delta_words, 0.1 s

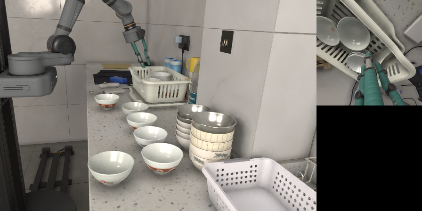R -65 216 1378, 38 92 8, -90 39 -20, 32. Camera 394, 1 31 95, 100 -5 0

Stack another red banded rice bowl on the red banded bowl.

R left 18 up 5 near 41 ccw 9 tipleft 1
